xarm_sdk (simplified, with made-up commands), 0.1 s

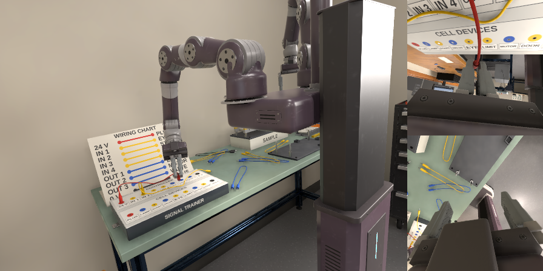R 302 -401 1182, 0 0 -100, -71 -71 0, 94. L 317 303 937, -62 31 -72, -42 -91 -2, 11. Base. Camera -383 631 1240, 81 -54 -22, -57 -81 -12
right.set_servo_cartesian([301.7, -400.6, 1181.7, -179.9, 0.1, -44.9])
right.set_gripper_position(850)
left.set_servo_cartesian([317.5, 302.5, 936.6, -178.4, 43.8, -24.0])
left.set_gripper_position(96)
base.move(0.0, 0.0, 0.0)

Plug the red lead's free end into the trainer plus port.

right.set_servo_cartesian([301.4, -400.8, 1181.8, -179.9, 0.0, -44.9])
left.set_servo_cartesian([303.2, 328.9, 967.8, -175.2, 32.6, -18.3])
left.set_gripper_position(0)
base.move(0.0, 0.1, 0.0)
